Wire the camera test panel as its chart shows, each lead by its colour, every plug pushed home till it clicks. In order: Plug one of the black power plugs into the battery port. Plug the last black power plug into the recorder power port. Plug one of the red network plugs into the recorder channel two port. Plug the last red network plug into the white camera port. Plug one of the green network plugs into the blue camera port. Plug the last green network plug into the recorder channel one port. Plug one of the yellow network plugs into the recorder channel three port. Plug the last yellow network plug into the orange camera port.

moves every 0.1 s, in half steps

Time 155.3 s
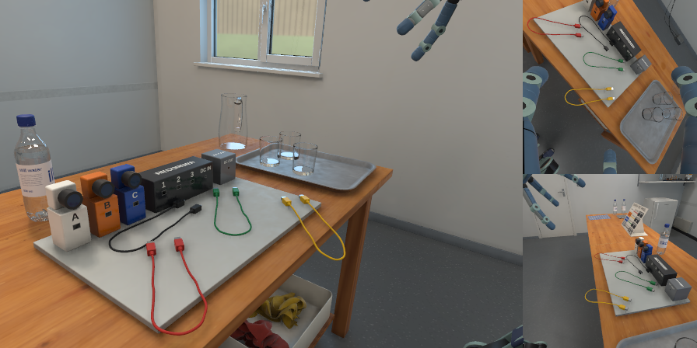C520 R560493411434573520520491598142t500418647i571541647m429541647e678412380

Rt500501500i499500500m501500500
R496508502t500512500i490494500m510494500
R493520505
R487532510t500510499i491495499m509495499
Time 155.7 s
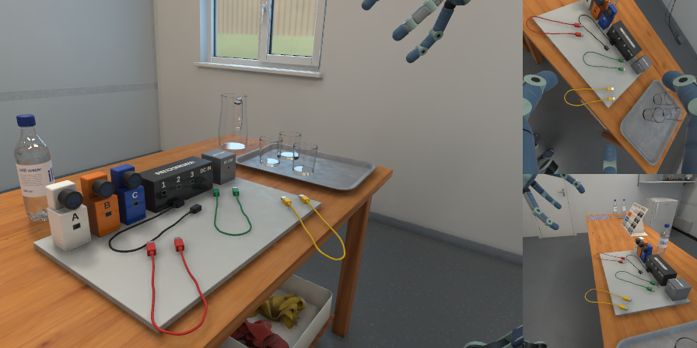C520 R559496412434573520520492598125t500429647i561535647m439535647e676412380

R483540512t500507499i491495499m509495499
R482546514t500506500i490495500m510495500
R482550516t500505500i490494500m510494500
R482550516t500506500i489494500m511494500
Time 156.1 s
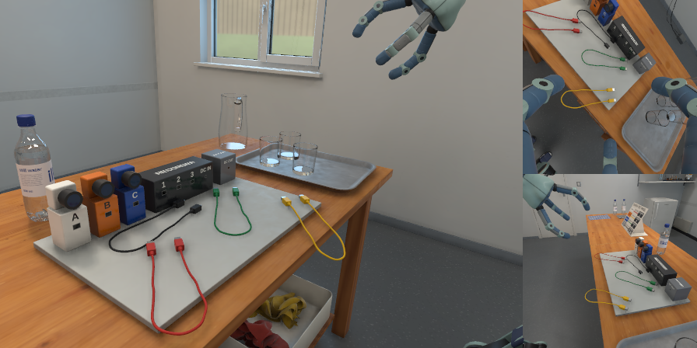C520 R555505414435573520520491598106t500436647i551530647m449530647e665410383

R484544514t500507500i490494500m510494500
R485538512t500508500i490494500m510494500
R487534510t500509500i490494500m510494500
R489530509t500509500i490494500m510494500
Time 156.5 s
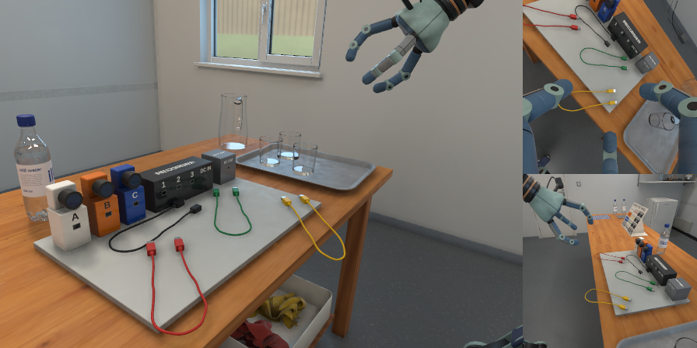C520 R552514417434573519520492598081t500446647i539523647m461523647e654410386

R491528509502502500500t500509500i490494500m510494500
R491524509t500511500i490494500m510494500
R493520507502504500500t500512500i490494500m510494500
R493520505502504502500t500512500i489494500m511494500
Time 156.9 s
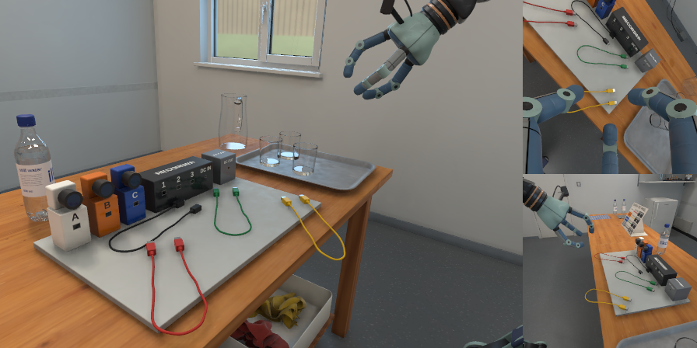C520 R549520419435573521522491597050t500461647i526515647m474515647e647410388

R491524507504506502500t500512500i495497500m505497500
R487534510506508501500t500512500i495497500m505497500
R483544512506510501500t500506500i499499500m501499500
R482550514506512499500t500510496i484491493m516491493
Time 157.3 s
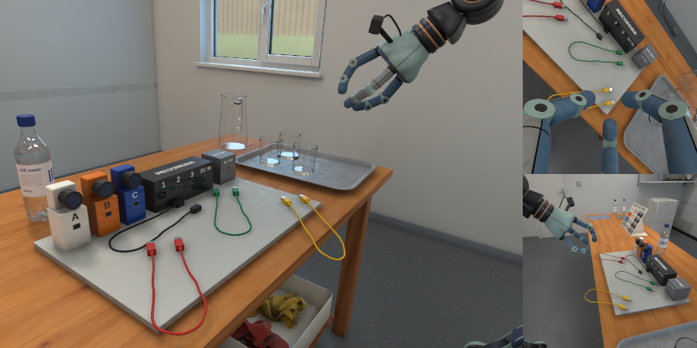C520 R546528421436571528528487595033t500473646i520512647m480512647e637412391

R480554515508514499500t500504500i499499500m501499500
R480554515510514501500t500511496i487493493m513493493
R480554515510514501500t500500502i507504503m493504503
R480554515508514501500
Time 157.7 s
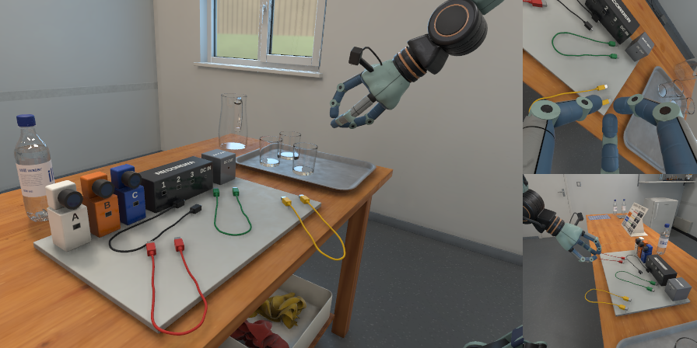C520 R542539425440569539538481591019t500480645i514508644m486508644e620418394

R480554515508516501500
R480552515510516499500t500498501
R479552513510514499500
R480554515510516499500
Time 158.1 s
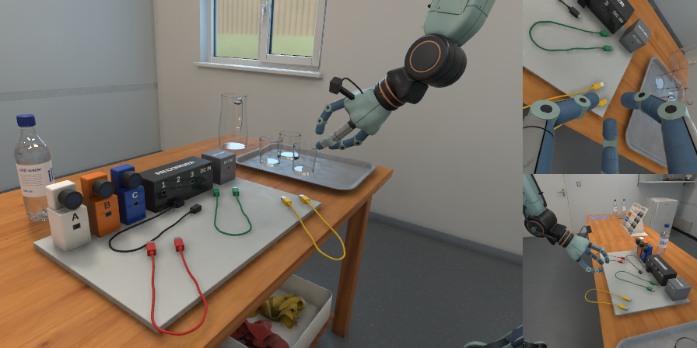C520 R538549428444567549547476585030t500477647i520512647m480512647e604427396

R480554515510516499500
R480554515510516499500
R480554515508516499500
R480554515508516499500
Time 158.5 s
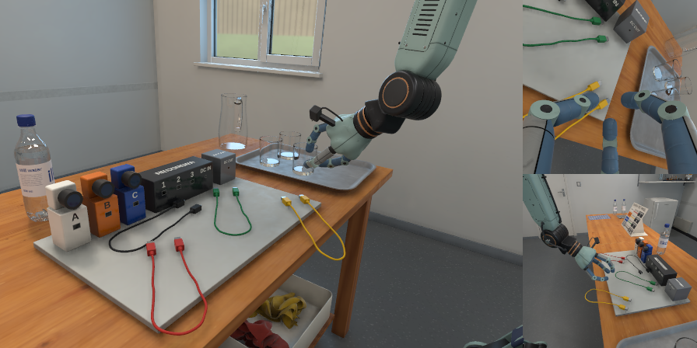C520 R533563432453564561558470576030t500477647i520512647m480512647e589439395

R480552515508514499500
R480554515510514497500
R482554514508514497500
R482554516508514497500
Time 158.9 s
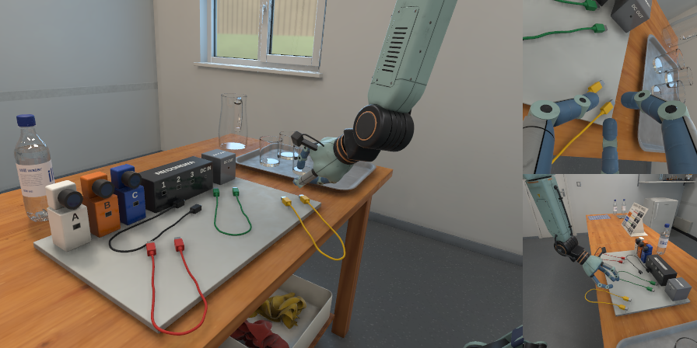C520 R529574436461561570565464567030t500477647i520512647m480512647e579452394

R482552518508514497500
R484550516506514497500
R488544514506510499500
R491538511504508500500
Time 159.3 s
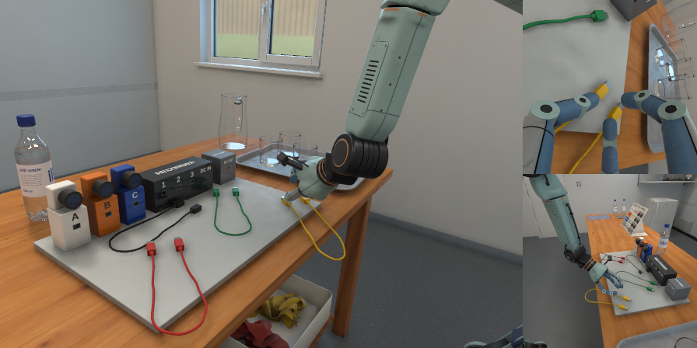C520 R526585439469558576570460559030t500477647i520512647m480512647e571465394

R493530509504506500500
R497518506
hold
R500500500
hold
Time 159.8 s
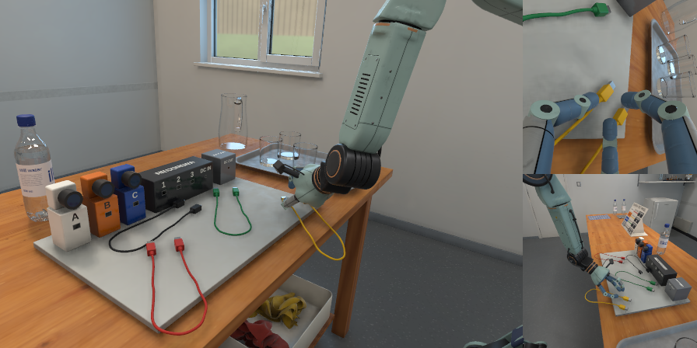C520 R525588440471557577571459557030t500477647i520512647m480512647e569470394

hold
R494504515500502500500
R486508536t500501500i499499500m501499500
R485520540t500504499i495497498m505497498
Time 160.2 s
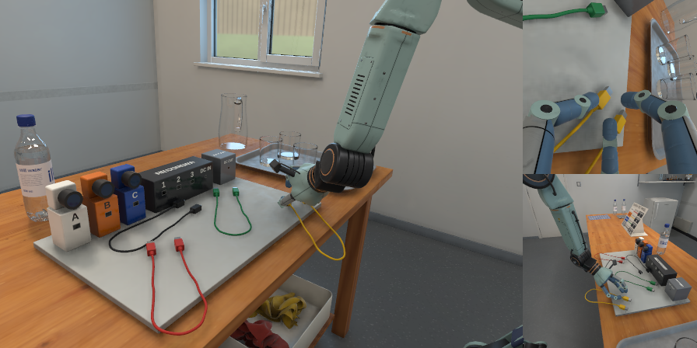C520 R523589445472557577572459556029t500478647i520511647m480511647e569472397

R489534529t500513494i484491492m516491492
R494530515t500506498i493496497m507496497
R497514504500500500500t500511495i487493493m513492493
Rt500508497i493496496m508490495
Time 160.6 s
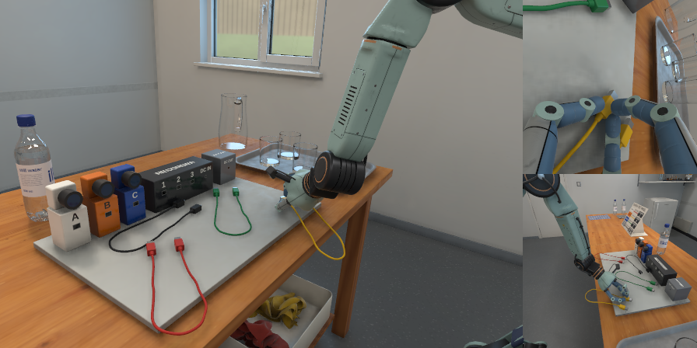C520 R522594448472557577572459556008t500485644i507504640m491510643e568477399

Ri494496497m506490496
R500502502t500515493i490494494m513484490
Rt500521488i484491488m521480482
R500498502t500521487m523482480
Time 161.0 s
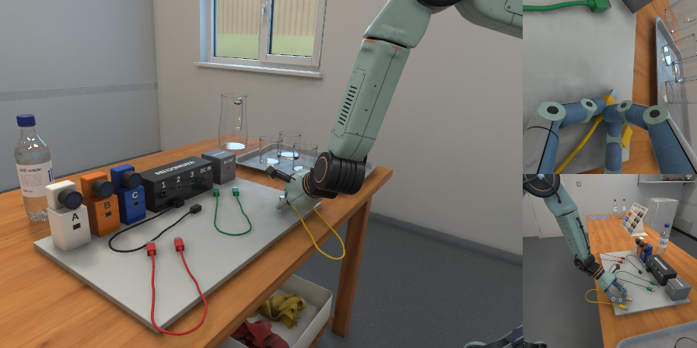C520 R522594448472557577572459556002t500486644i499499637m494511643e568477399

R500490502t500523486i486492489m524480479
R500478500
R500466500t500520488i491494494m518481483
R502470500t500515491i500499504m514485486
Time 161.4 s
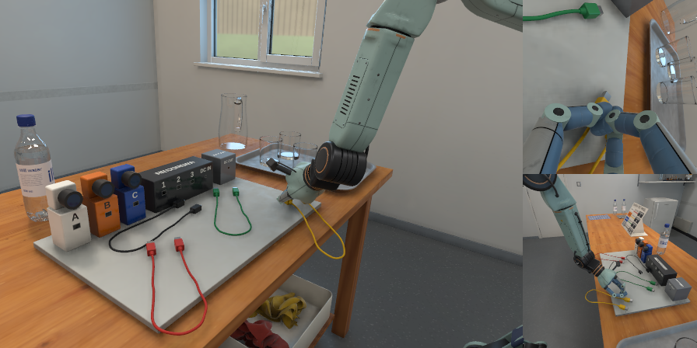C520 R522589448472557577572459556001t500495640i487493626m504505637e569473399

R500486500t500492505i520511519m489499507
Rt500503499i511506512m501492499
Rt500493505i523513517m488504507
Rt500496503m490502505
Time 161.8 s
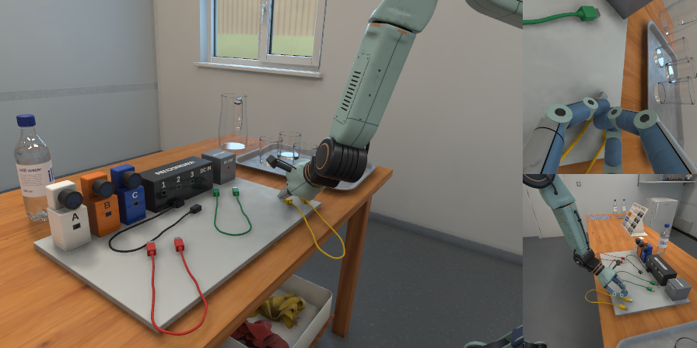C520 R522588448472557577571459556002t500489646i493496635m497508644e570471399

R502500496t500490502i526515514m486505504
R505500487t500490500i524513509m487504501
R507498477i514508503m490502500
R511498473
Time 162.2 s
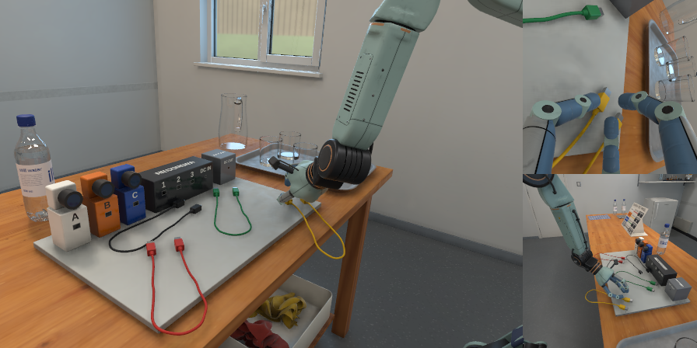C520 R523588445472557577571459557027t500478647i518510647m482512647e570471398

R511498473
R509498475
R508498479
hold
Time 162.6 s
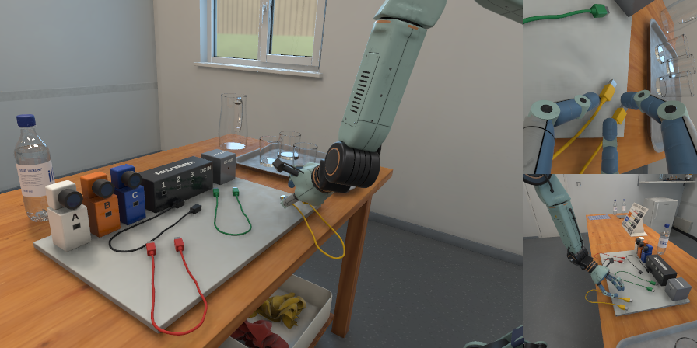C520 R525587440472557577572459557029t500477647i520511647m480511647e570470394

hold
hold
R496504517498490500500
R494508531498482500500
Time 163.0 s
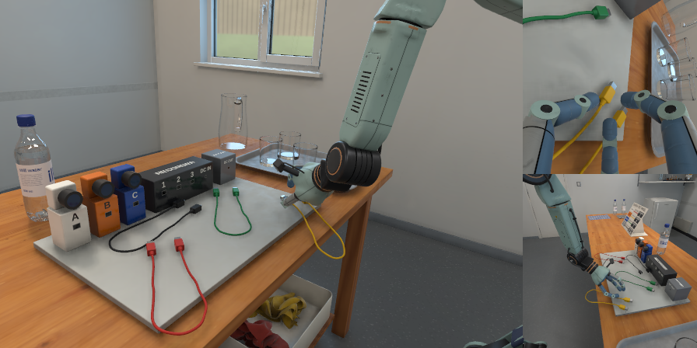C520 R524588442468557576569459560029t500477647i520511647m480511647e570469395

R493512541500478500500
R493518541500478500500t500501500i499500500
R496528531500486500500t500506498i492496497m507496497
R496532519500494500500t500503500i497499500m503499500
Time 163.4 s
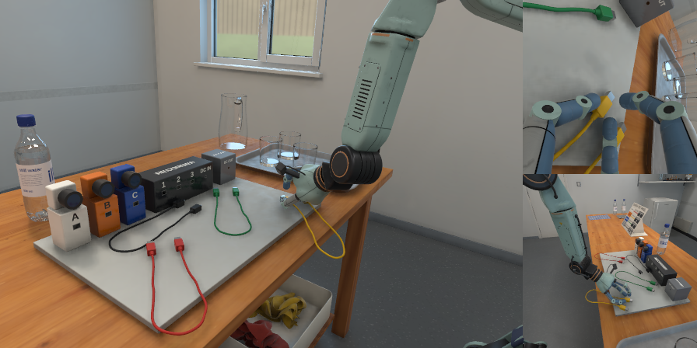C520 R523591449460557571561459567026t500479646i518511646m481511646e570472404

R497522508t500507497i491494496m509495496
Rt500499501i501501501m498501501
R502502500i503501501m498501501
Rt500496502i500500502m496501502
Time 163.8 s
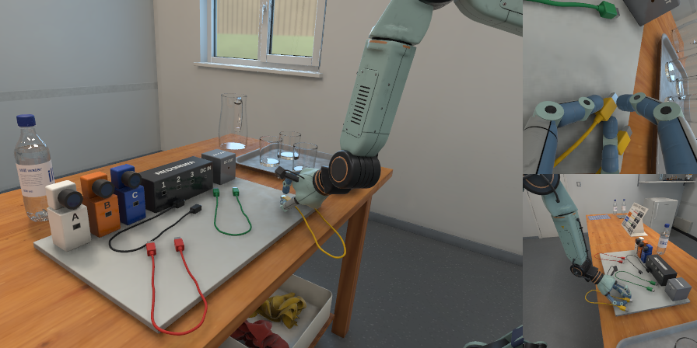C520 R523594450459557571561459568020t500483646i516509646m484510646e570475405

hold
Ri496498500
Rt500499500i499500499m500499500
Rt500507497i490494494m510494495
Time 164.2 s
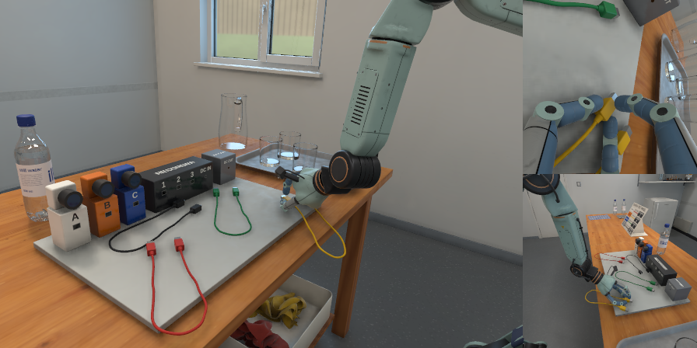C520 R523594450459557571561459568018t500483645i513507646m484510646e570475405

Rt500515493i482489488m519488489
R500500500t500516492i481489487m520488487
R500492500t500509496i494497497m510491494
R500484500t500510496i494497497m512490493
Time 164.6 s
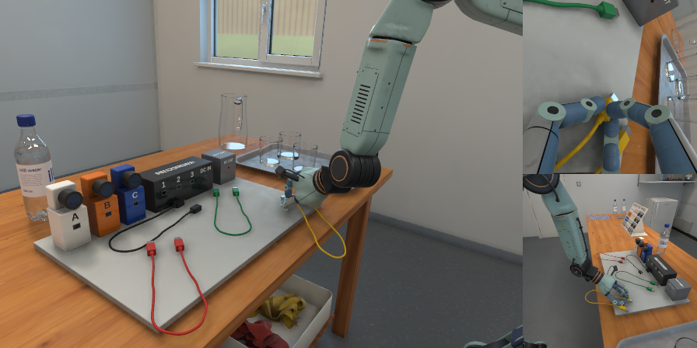C520 R523593450459557571561459568007t500486645i504502641m488509645e570474405

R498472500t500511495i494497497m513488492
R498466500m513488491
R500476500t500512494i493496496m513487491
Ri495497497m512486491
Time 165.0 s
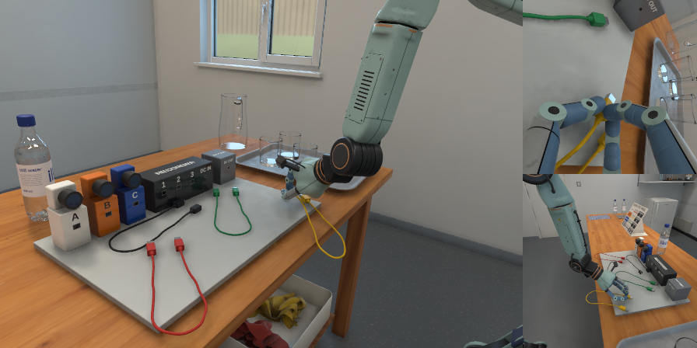C520 R523588450459557571561459568003t500486645i500500639m490510644e572469404

hold
Rt500510496i499499500m507487495
R500500496t500512495i497498498m513489491
R495496478502492498500
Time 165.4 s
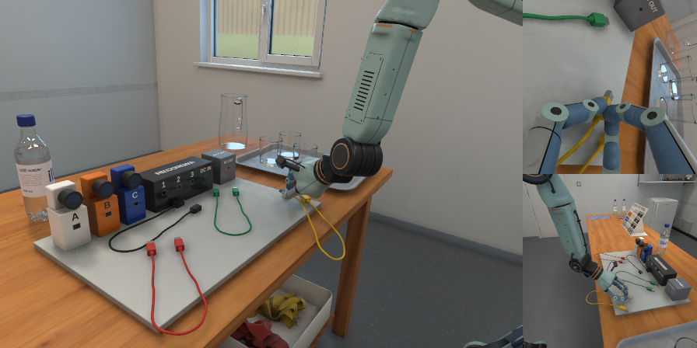C520 R523588450459557571561459568002t500488645i499500639m489509645e572469404

R488492455505484495500t500511494
R482492436509478495500m514488490
R481498428511474493500
R481504426513472492500
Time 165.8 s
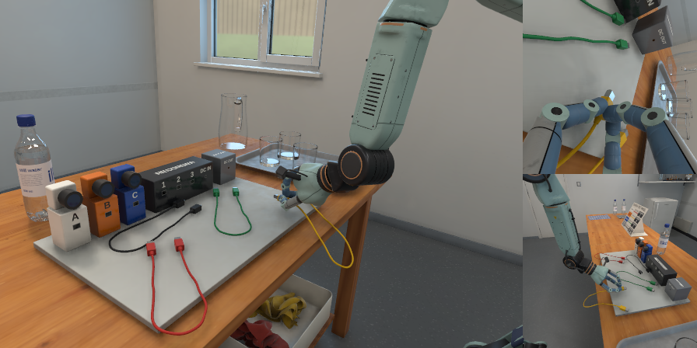C520 R519587435449554567545451574002t500489644i498501639m490510645e570468397

R481508428513472494500
R481516428513470494500
R484520431513474494500
R488524451510480497500
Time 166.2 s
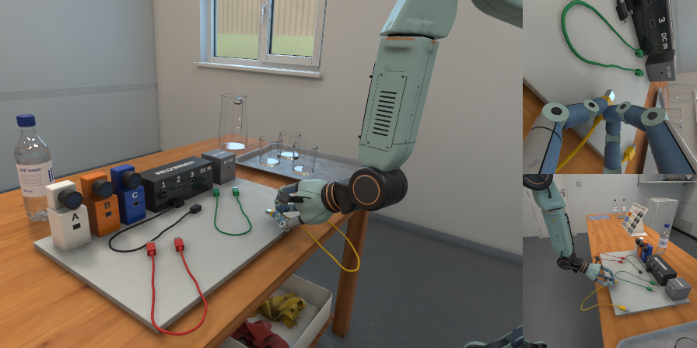C520 R515590420439550561528442576002t500489644i498501639m491510645e568473388

R492526471506486499500t500510495m513488490
R497518488t500505497i502500501m508491494
Rt500496500i512506505m499497498
Rt500490502i520510508m492501501
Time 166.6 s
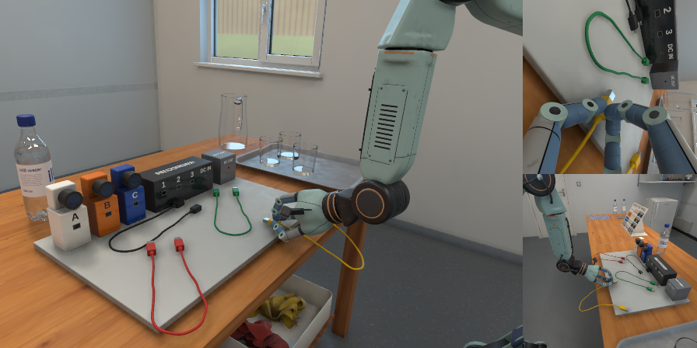C520 R514593418436549559525440576006t500486645i504503641m490510645e566477386

Rt500490502m490502502
Rt500492502m489502503
Rt500497501m491501502
Ri502501500m498500500
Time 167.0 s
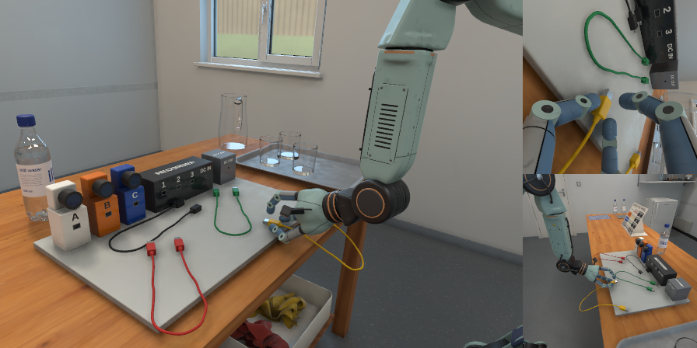C520 R514593418436549559525440576028t500479646i518510647m479511647e566477386

R500502498
Rm502500500
Rt500497501
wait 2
R496484500496490497500t500496501
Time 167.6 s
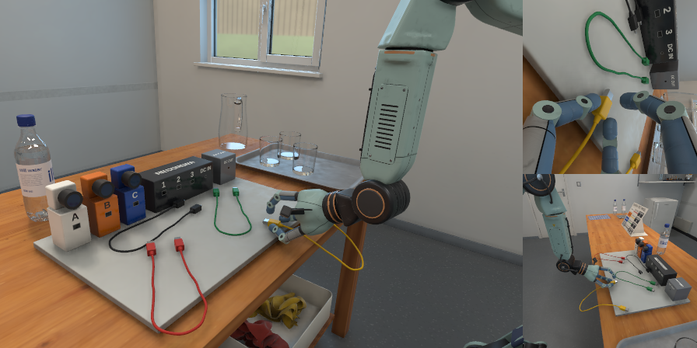C520 R514593418436549559525440576027t500480646i519511646m480511647e566477386

R490468499489480491500
R479462494485474490500t500499500
R471466489484470488500t500502499m502499499
R464474486484468486500t500505498i496497498m506496497
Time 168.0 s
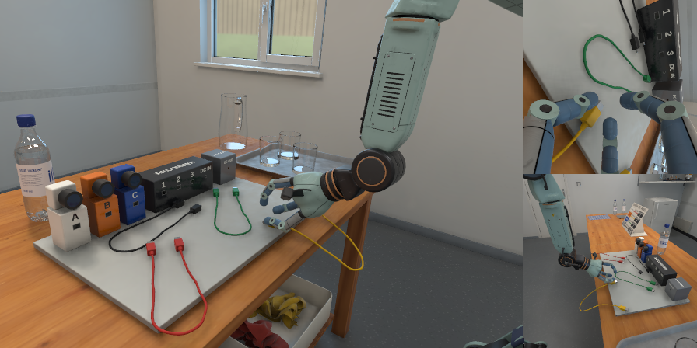C520 R511587416431557545510446583029t500476647i519511646m480511647e571465393

R458482487484466484500t500504500i498499500m503498500
R456490487484466482500t500502499i497499499m503498499
R456496485484466482500t500504499i494497498m506497498
R458502483486468482500t500501500i499499500m501499500
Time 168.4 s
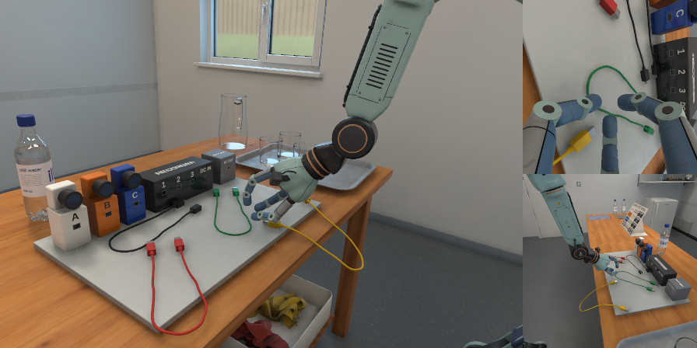C520 R502584412431569521482455588021t500481646i516510646m485509646e575459399

R460506485488470481500t500503499i496498498m504498498
R466510488490474483500t500497501i503502502m497502502
R475514493494480487500t500499501m496502502
R481514494495484491500m496502502
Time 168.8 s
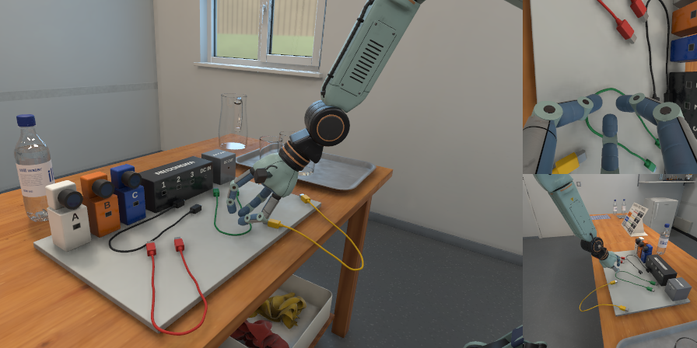C520 R494586409438579502460466585017t500481646i514509645m487508645e575462402

R487516494495486491500
R489516495497488492500
R492516497497490494500
R496516497497490494500
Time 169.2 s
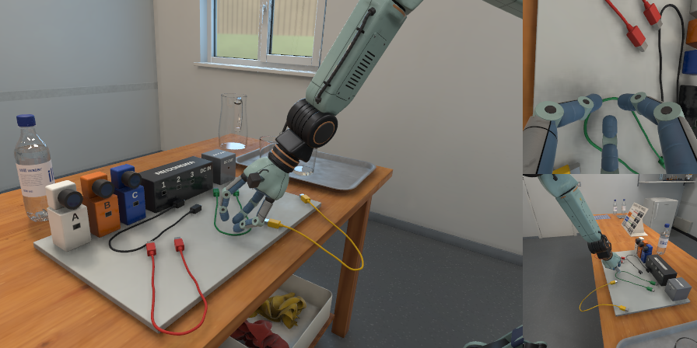C520 R491589408444582495449471581021t500481646i516510647m484509647e573466404

R498516498499492494500
R498514500499494494500
R500514500500494496500
R500514500500496498500
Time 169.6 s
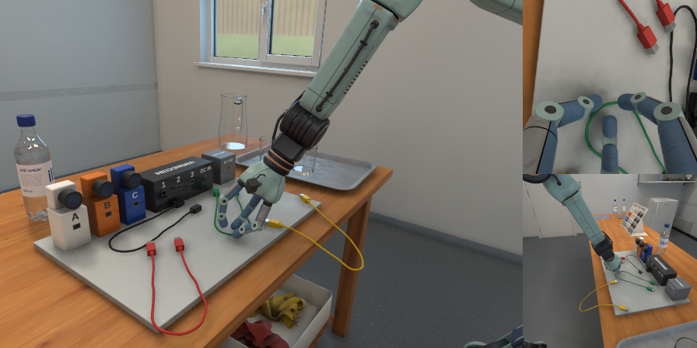C520 R491592408447584492444473579021t500481646i516510647m484509647e572469405

R500516500
R500512500
Rt500498501
R500510500
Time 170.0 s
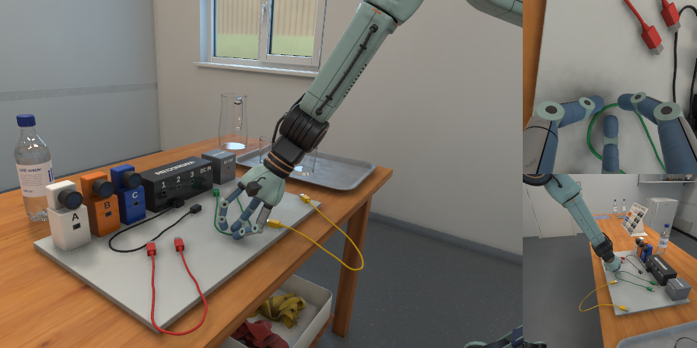C520 R491594408447585491443473578019t500484645i516510647m485510646e572470405

Rt500496502m498499501
Rm497499501
Rt500495503
R500506500t500494503
R500502500t500501502i496497500m502496501
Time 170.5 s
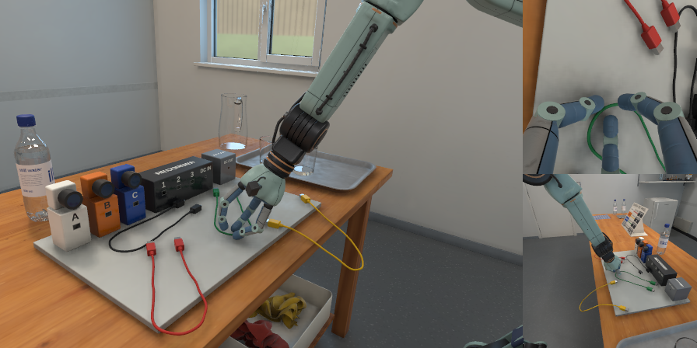C520 R491594408447585491443473578019t500484646i516510647m485510646e572470405

Rt500503501
Rt500504501i496497500m504497500
Rt500505500i495497500m505497500
Rt500505500m505497500
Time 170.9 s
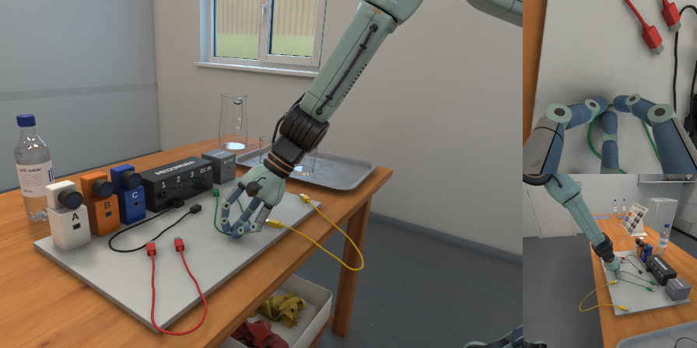C520 R491594408448585491443473578007t500489646i511506647m490506647e572470405

Rt500505500i495497500m505497500
Rt500505500i495497500m505497500
Rt500504500i495497500m504497500
Rt500502499i497498498m503498498
Rt500507497i492495495m509495495
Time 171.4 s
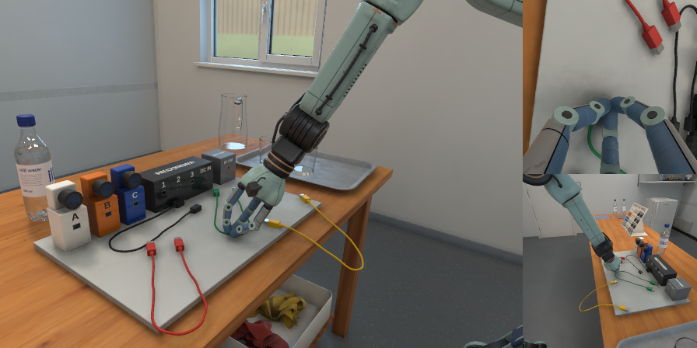C520 R491594408448585491443473578000t500493647i507504647m493504648e572470405

Rt500506497m508495495
R500498500t500506497
R500496498t500507497i491495495m509494495
R505496477t500508496i490494494m510494494
R510498452i489494494m511493494
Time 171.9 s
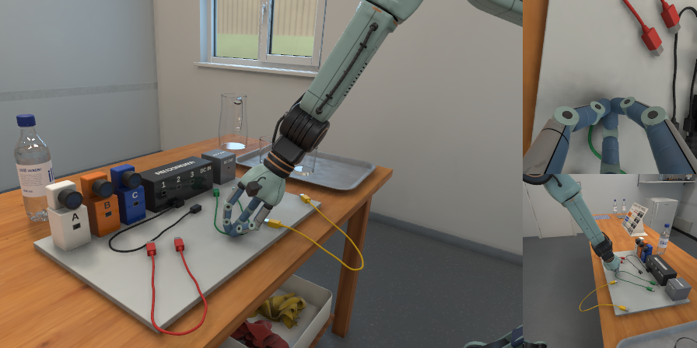C520 R491593406448585491443473578000t500494647i507504647m494504647e572469404

R513500438t500509495i488493493m512492493
R514500434t500510495i487493493m513492492
R518500433
R520500433i487493492
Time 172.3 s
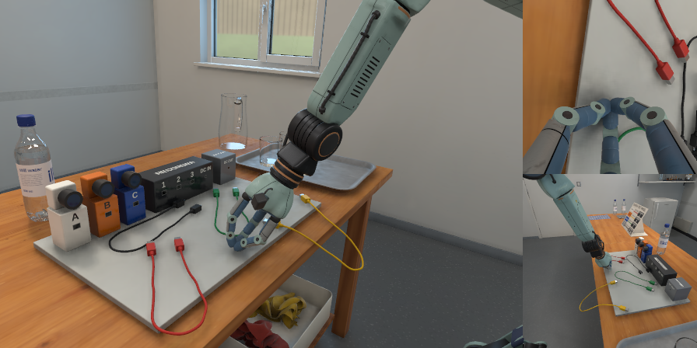C520 R495593392448585491443473578000t500494647i506504647m494504647e571466396

R520500433t500504498i495497497m506496497
R520500435m505497497
R522502435t500504498
R522504435
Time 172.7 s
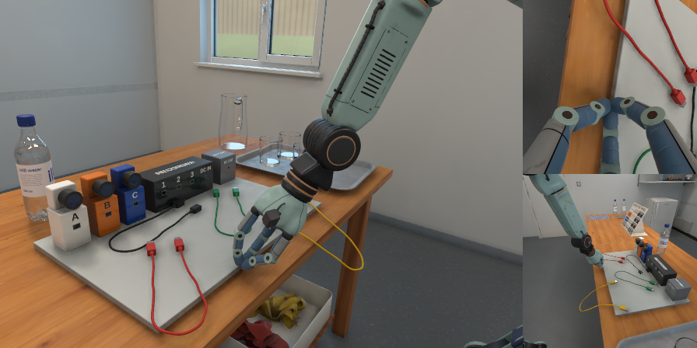C520 R499594377448585491443474578000t500493647i507504647m494504648e571464387

R524506435
R527506436t500504498i495497497
R529504438
R529502440
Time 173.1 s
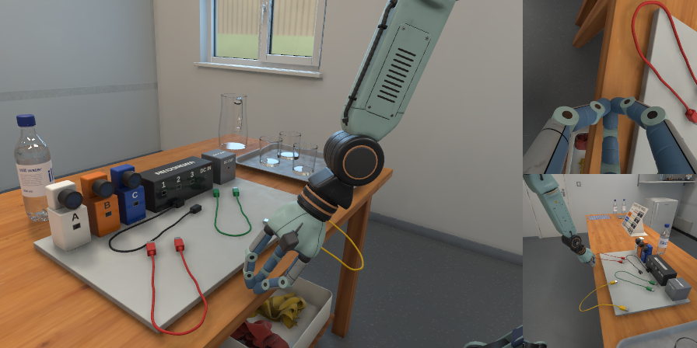C520 R505595363448585491443474578000t500493647i507504647m494504648e572463379

R529502444
R524500453t500503498i495498497
R515498474t500499498i499500498m501500498
R505490491t500490499i507504499m493504499
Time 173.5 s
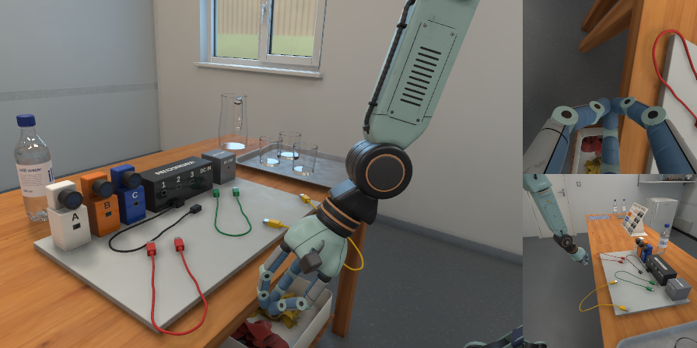C520 R510595354448585491443474578000t500493647i507504647m494504647e573461372

R500470500500500500500t500485500i511507500m487507500
R498454500i511507500m488507500
R500466500
Ri503502500m497502500
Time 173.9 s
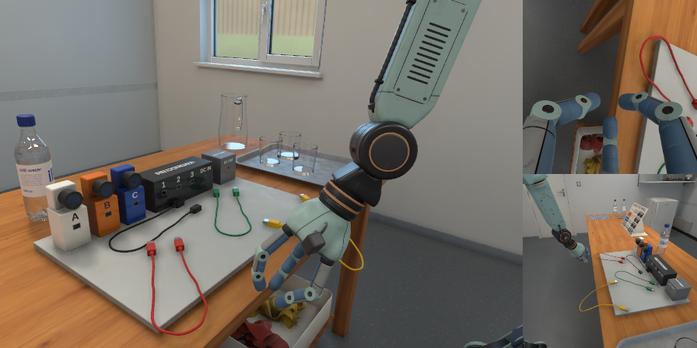C520 R510587354448585490443474578026t500478647i518511646m482511647e576456372

Rm499500500
R498500500t500501500i500499500m500499500
hold
hold
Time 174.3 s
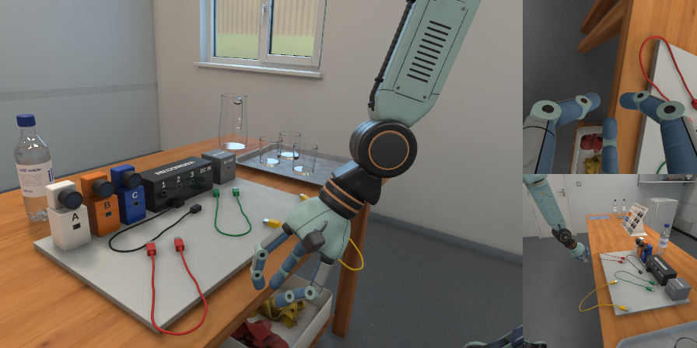C520 R510587354448585490443474578027t500479647i519511646m481511647e576456372

R491488525
R482478553
R475480574
R468488586
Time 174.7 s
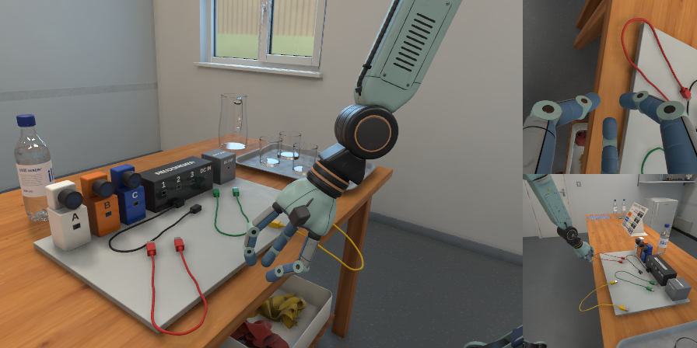C520 R506584366448585491443474578027t500479647i519510646m481511647e577454379

R468494588
R473500580
R476502569
R477502563
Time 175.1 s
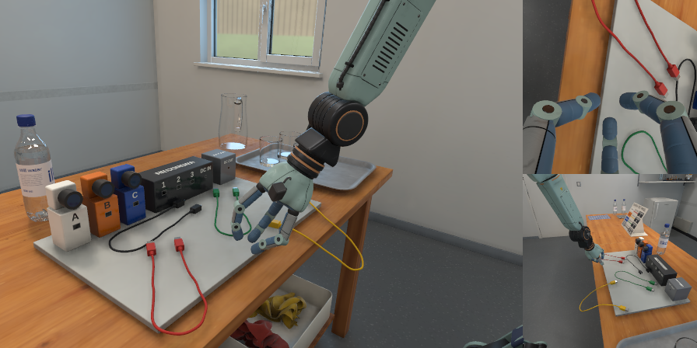C520 R500584382448585491443474578026t500479647i519510646m481511647e576455390

R479504557
R480506555
R480506555
R479508559
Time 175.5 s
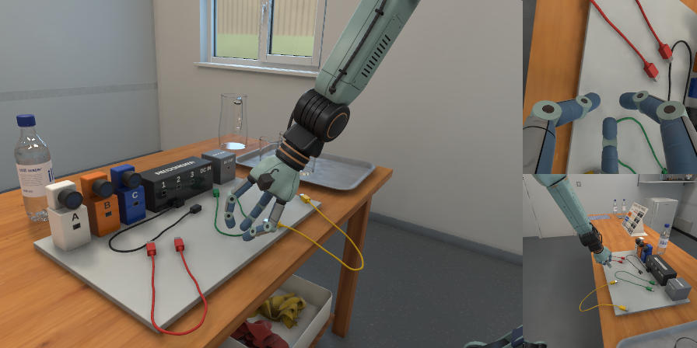C520 R495585395448585491443473578026t500479647i519510646m481511647e575459397

R479516563
R477524563
R482532551
R486536534500500500500
